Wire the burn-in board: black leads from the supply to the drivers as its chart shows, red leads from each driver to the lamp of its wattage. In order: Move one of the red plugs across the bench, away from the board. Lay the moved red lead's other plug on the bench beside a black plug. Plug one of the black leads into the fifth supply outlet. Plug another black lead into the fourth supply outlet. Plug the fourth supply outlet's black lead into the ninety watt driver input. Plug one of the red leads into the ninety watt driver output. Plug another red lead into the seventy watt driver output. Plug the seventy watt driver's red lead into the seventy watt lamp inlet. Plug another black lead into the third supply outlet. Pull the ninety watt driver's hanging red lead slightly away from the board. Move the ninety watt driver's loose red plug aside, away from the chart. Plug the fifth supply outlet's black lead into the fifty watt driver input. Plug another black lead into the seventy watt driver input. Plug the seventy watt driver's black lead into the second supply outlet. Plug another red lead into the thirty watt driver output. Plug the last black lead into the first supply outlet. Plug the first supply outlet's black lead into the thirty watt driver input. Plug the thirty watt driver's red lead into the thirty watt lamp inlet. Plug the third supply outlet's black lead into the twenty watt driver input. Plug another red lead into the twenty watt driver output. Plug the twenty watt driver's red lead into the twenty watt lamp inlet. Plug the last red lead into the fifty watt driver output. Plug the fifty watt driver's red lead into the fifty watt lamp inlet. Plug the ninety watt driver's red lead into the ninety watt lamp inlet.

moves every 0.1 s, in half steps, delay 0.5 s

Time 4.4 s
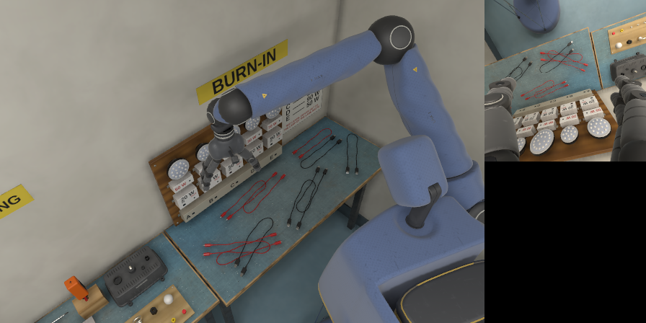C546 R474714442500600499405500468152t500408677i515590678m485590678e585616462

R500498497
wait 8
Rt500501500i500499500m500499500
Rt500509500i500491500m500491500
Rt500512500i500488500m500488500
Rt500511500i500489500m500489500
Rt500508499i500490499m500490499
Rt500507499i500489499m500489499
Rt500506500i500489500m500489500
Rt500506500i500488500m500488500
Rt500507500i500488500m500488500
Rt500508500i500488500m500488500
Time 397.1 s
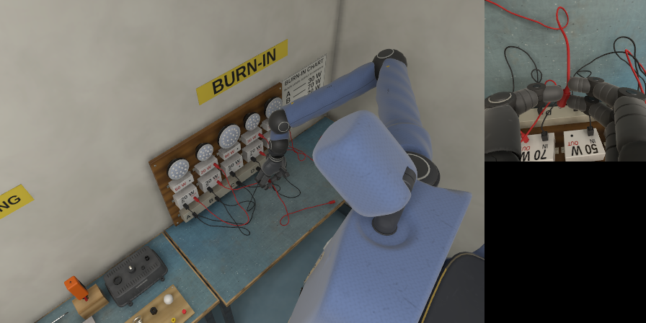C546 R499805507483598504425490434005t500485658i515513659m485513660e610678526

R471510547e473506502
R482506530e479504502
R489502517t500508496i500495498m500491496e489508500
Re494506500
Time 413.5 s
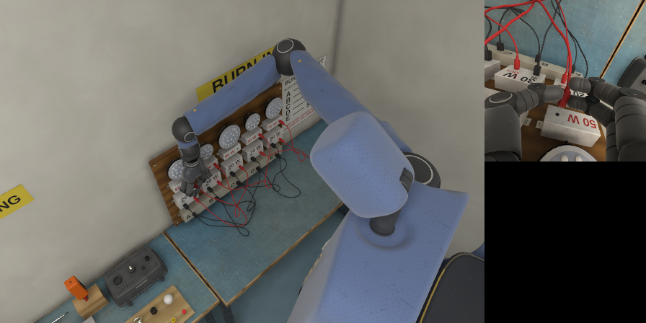C546 R430783485493599509442503418005t500486658i515514659m485514661e527655515

R494500503
R494498503
R496498501
R496498501t500509495i500493496m500491495
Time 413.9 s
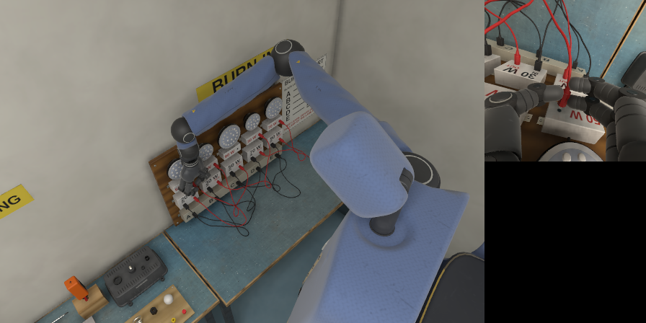C546 R427784488491599512442504419005t500486658i515514659m485514661e527655514

Rt500510495i500492496m500490495
Rt500511493i500491495m500489494
hold
hold
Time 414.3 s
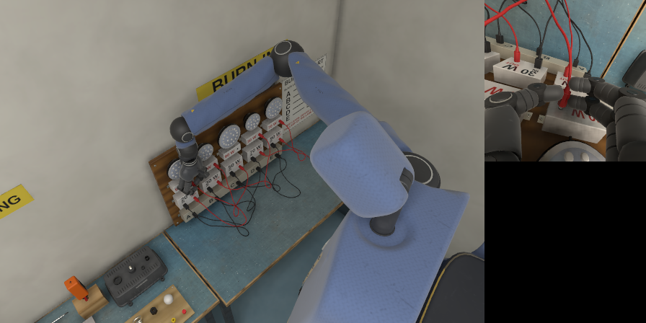C546 R426784489491599512442504419005t500486658i515514660m485514661e526656514

R494496503504500504500t500513493i500490495m500487494
R492496506509500508500t500513492i500489494m500487493
R492496509509500508500
R487496510507500507500
R486496512
R483496514503500503500
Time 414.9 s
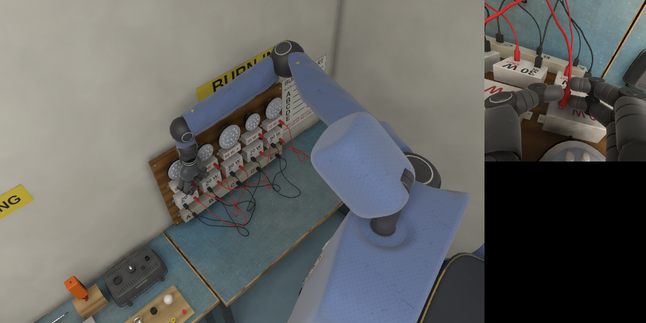C546 R426785489491599512442505419005t500486658i515514659m485514660e526656514

hold
hold
R489494509e499494499
R493492504
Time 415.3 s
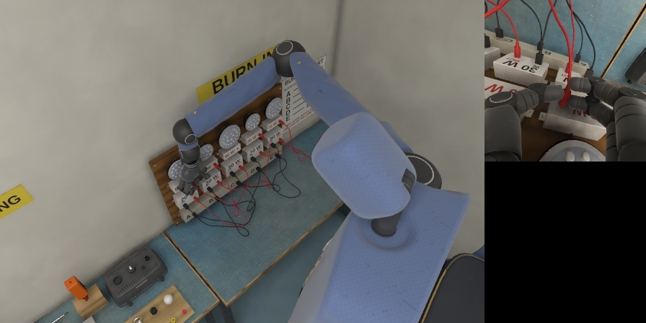C546 R426785490486597517442506419005t500486658i515514659m485514660e527656515

R493494502
R496494501
hold
hold
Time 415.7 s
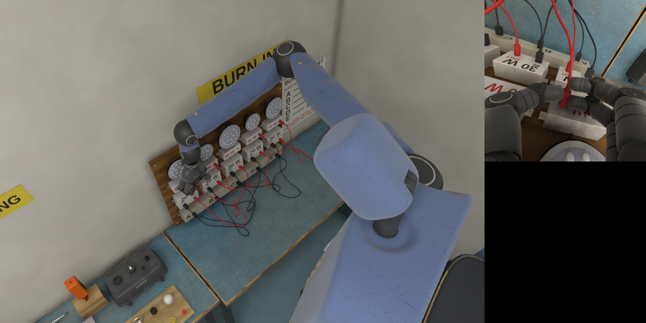C546 R426785490485597518442506419005t500487658i515514659m485514660e527656515

R492490503
R490488507
R487488510
R486490512
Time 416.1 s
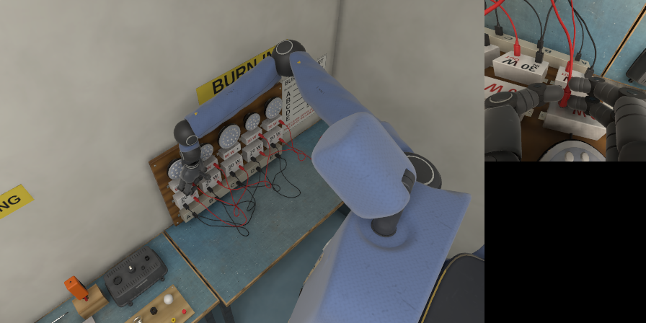C546 R426785490485597518442506419005t500486658i515514659m485514660e527656515

R482492513
R485494510
hold
hold
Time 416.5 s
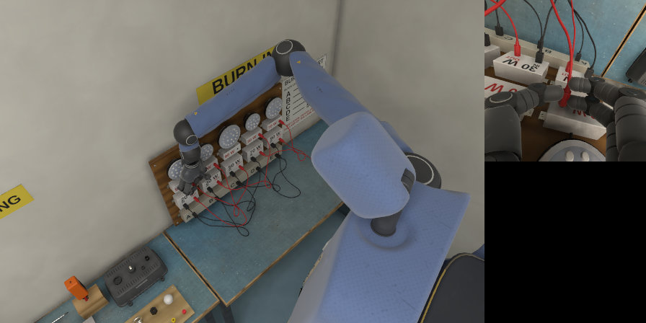C546 R426785490486597518442506419005t500486658i515514659m485514660e527655515

R493494504
R497494497
R499494496
R500494494
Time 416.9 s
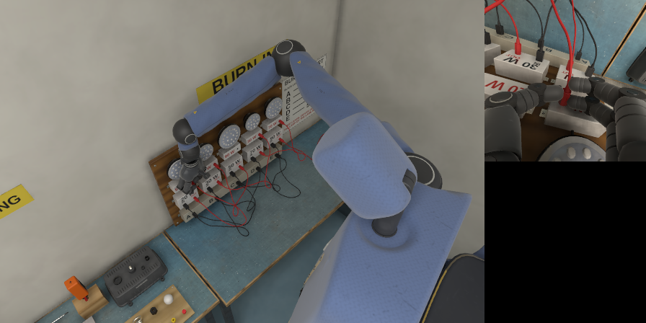C546 R425784491486597518442506419005t500486658i515514658m485514661e527656514

hold
hold
Rt500512493i500491497m500489494
Rt500504496i500498499m500496496
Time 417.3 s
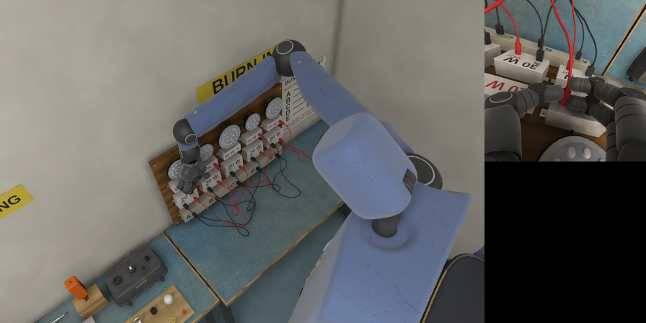C546 R425784491486597518442506419005t500486658i515513658m485513661e527655515

Rt500494499i500506501m500505499
Rt500491500i500508501m500508499
Rt500491501i500508502m500509501
Ri500505501m500506501
Rt500498500m500502500
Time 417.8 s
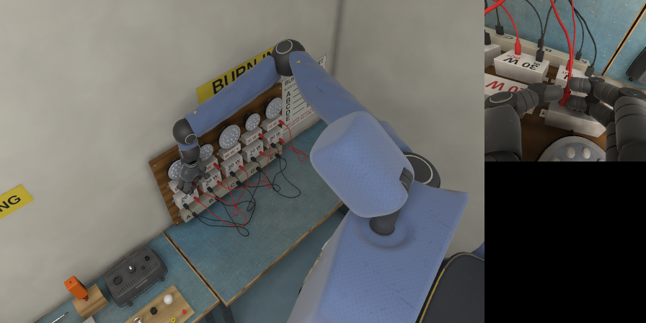C546 R425784490486597518442506419006t500485658i515514659m485513660e527655515

Ri500501500
R504494493t500501500i500499500
R508490489i500499500
R517482480
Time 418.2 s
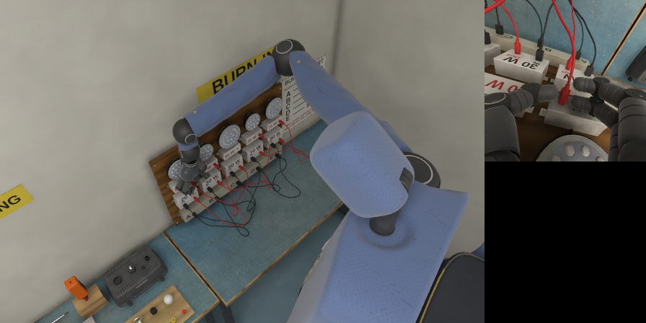C546 R425784490485597518442506419022t500477659i515521660m485521660e527655515

R526474467
R542468460500502500500e516480504
R556466462500504500500
R576468470500506500500
R597472483499510499500
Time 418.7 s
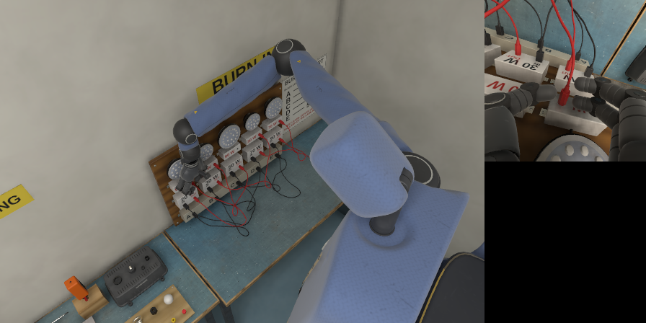C546 R426783489485597518442506419022t500477659i515521660m485522660e528654515

R615478497500512497500e584486528
R625484506499514496500e592490528
R625488515497516497500e604498528
R623490525497518497500e615504528
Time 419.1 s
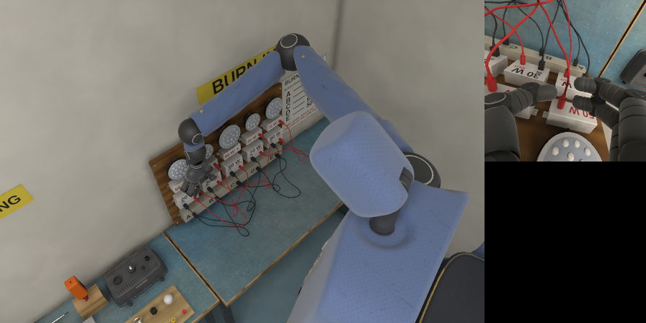C546 R436777482485597519440506420022t500477659i515521660m485522660e535650517

R622494537500518497500e623506525
R618496547500518497500e626512519
R611500557497520497500e632516513
R606504563497522497500
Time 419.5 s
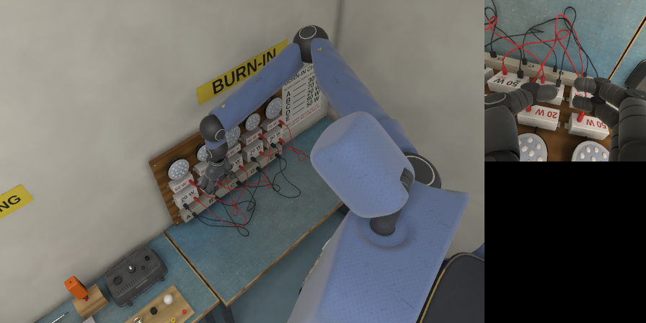C546 R459773482487597519434506425022t500477659i515521660m485522660e554647523

R603504569499522499500
R599504573500522497500e629526496
R596506579500524497500e626524491
R593508582500524497500e617526485
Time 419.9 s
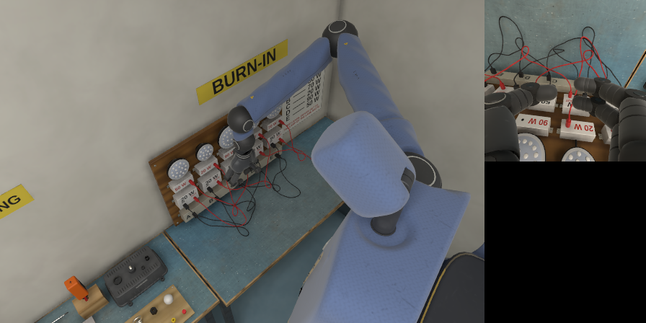C546 R487772492490598519423505436022t500477659i515521660m485522660e580649527

R591508582499524499500e614528480
R591508582499524499500
R591506585500526500500
R591506585501526499500
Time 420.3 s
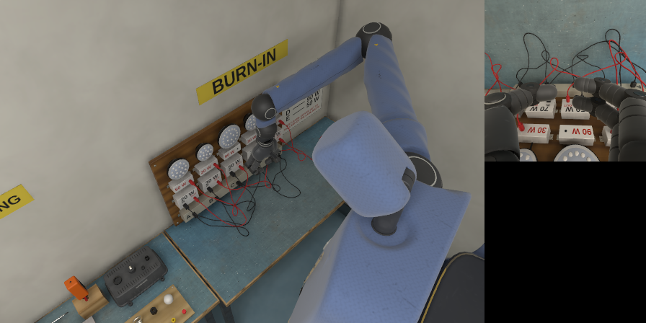C546 R508774508494598519414505449022t500477659i515521660m485522660e607654526

R591508585500526497500e586526472
R588510582499524499500e572522472
R585512585500524500500e566522472
R585514588500526500500
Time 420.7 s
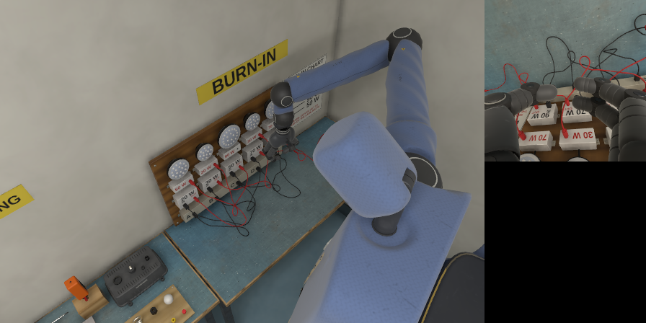C546 R525776524497598518407505463022t500477659i515521660m485522660e630660521

R584516589501526499500
R582520591501526499500
R577524591500524500500
R574526593500524500500
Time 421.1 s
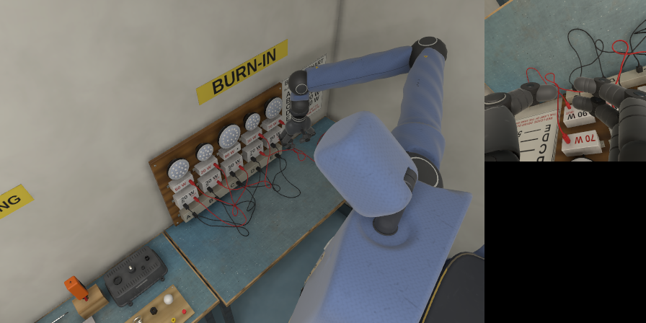C546 R544778542501599517402504480022t500477659i515521660m485522660e647665515

R571530594500524500500
R567534595501524499500e486500506
R561540598503524500500e471494513
R555544598503522500500
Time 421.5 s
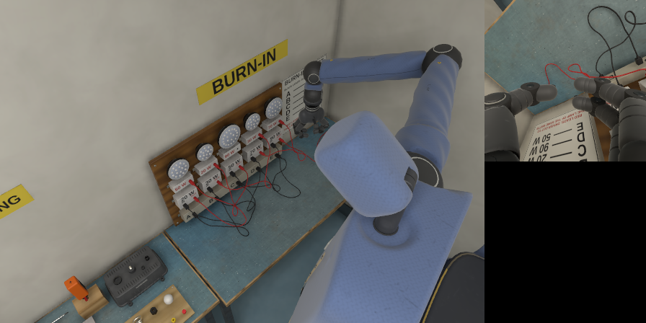C546 R561783561504599515400504498022t500477659i515521660m485522660e655670511

R551548600501522501500
R547552598501520501500
R543556600503520500500
R540558597503518500500e404514538
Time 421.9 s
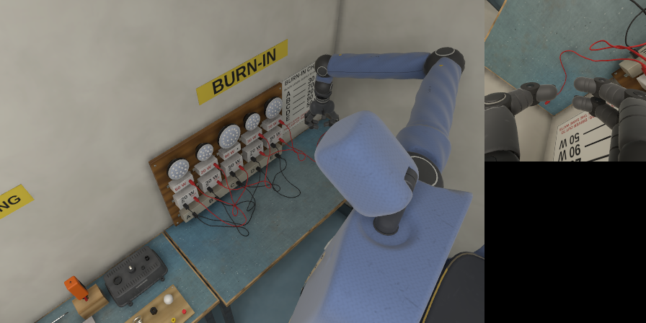C546 R576791581506599512401504516022t500477659i515521660m485522660e653670512

R537560594503518500500e392526537
R534562589503516500500e383544537
R528566577503514500500e379558530
R521560559503510500500
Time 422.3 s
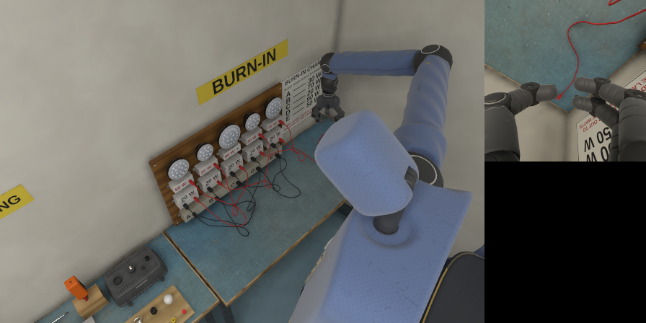C546 R587802603507599510405504531022t500477659i515521660m485522660e641671517

R515554548504508501500
R515554539504508501500
R512558531503506500500
R505560524503506500500
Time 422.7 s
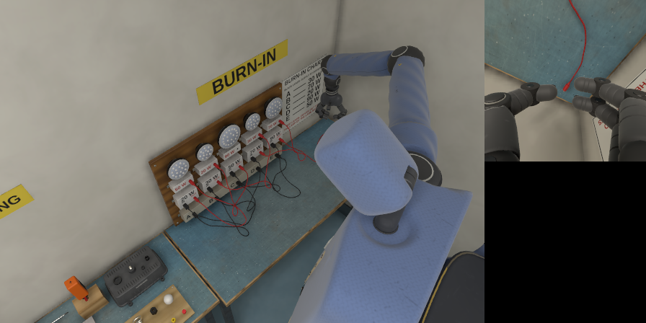C546 R596816623509599508410504543022t500477659i515521660m485522660e620677524

R499544513
R497520500
R498500493
hold
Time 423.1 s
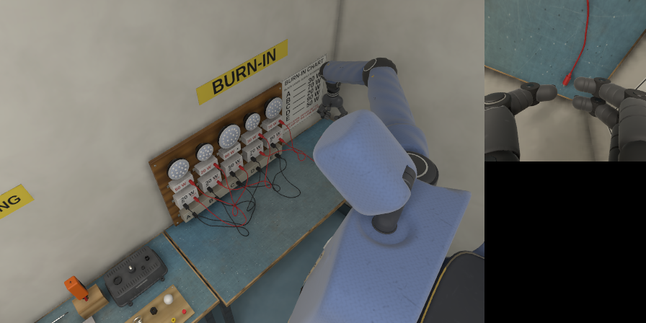C546 R600828633509599508413504549022t500477659i515521660m485522660e603692526

hold
R501508496500502500500
R504530501e430606474
R501536501e436614469
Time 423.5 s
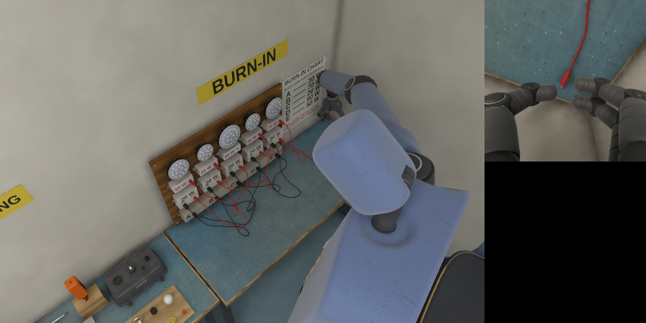C546 R601837637509599508414504551022t500477659i515521660m485522660e596702525

R500524497e463588472
R501508493e483556480
hold
hold
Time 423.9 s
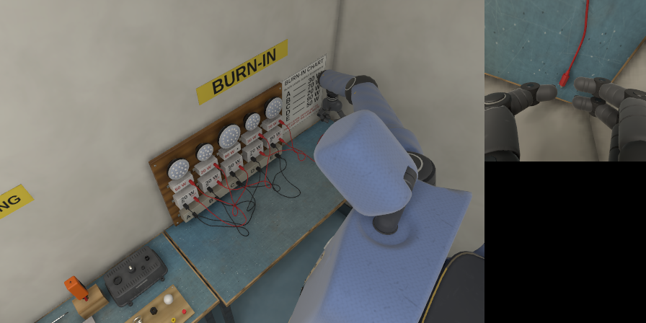C546 R601840638509599508414503551022t500477659i515521660m485522660e590709524

hold
hold
hold
R501490487e501514499
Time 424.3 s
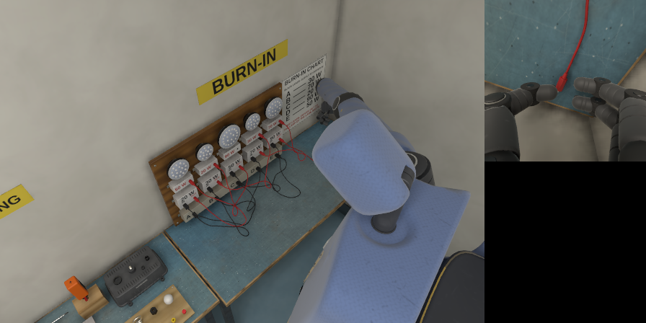C546 R601844639509599508414504551022t500477659i515521660m485522660e586718521

Re506508503
Re509508506
Re509508506
R503492486500502500500e509512506
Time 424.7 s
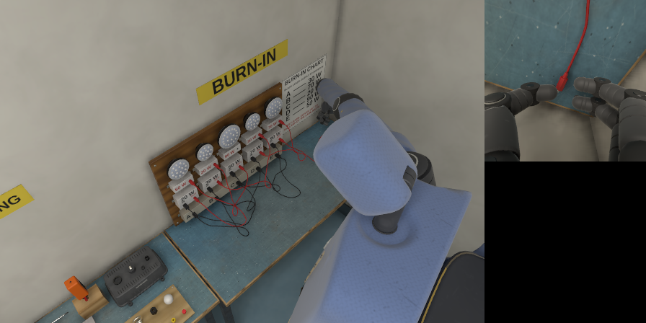C546 R601844639509599508414504551022t500477659i515521660m485522660e586718521

Re509514506
Re507520504
Re504524504
Re500528503
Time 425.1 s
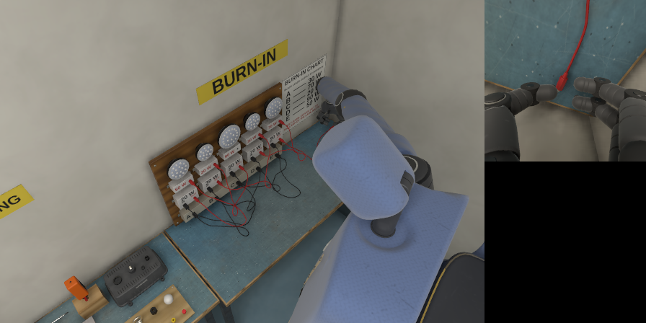C546 R601844639509599509414503551022t500477659i515521660m485522660e589715523

R503494491e496530501
Re490532502
Re486534500
R500496492e482534499
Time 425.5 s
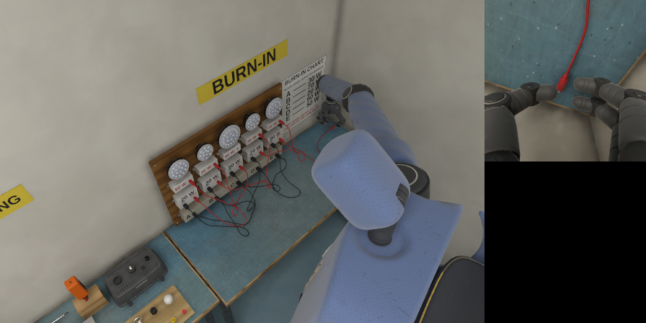C546 R601843639509599509414503552022t500477659i515521660m485522660e596711526

Re479532499
hold
hold
hold
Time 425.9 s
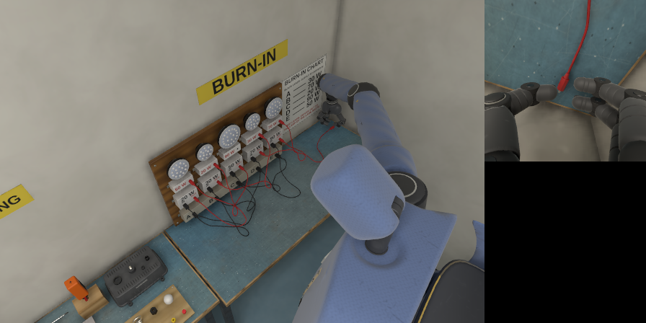C546 R601843639509599509414503552022t500477659i515521660m485522660e600711527

hold
R503514489500514500500
R504534484500524500500e446584490
R503540486500520500500
